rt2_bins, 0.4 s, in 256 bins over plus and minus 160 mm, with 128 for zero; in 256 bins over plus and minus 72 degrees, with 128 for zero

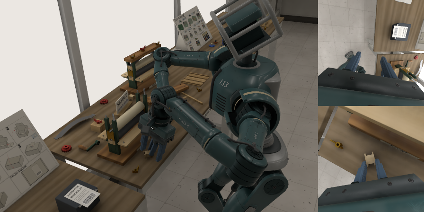R 421 -37 30, 39 7 -92, 17 -99 0, 25. L 395 318 307, 24 0 -97, 75 -64 19, 58. Base. Camera 330 1167 986, 3 -86 -51, -100 0 -5

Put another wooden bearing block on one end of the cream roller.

0 128 128 135 128 128 128 255 128 128 128 128 128 128 121 128 128 128
